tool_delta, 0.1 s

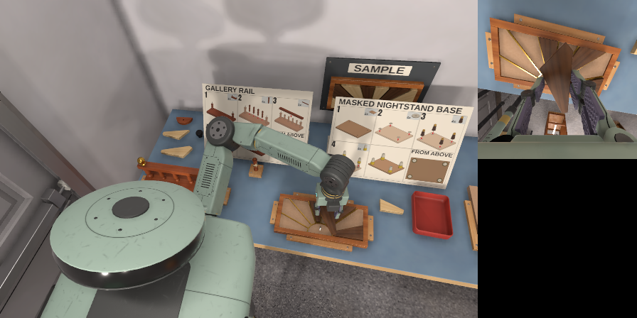R 176 936 447, 1 100 4, 100 -1 -3, 46. Base. Camera 1047, -9 81 58, 99 12 0

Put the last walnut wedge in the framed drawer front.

R523439509503500459491 B500500500
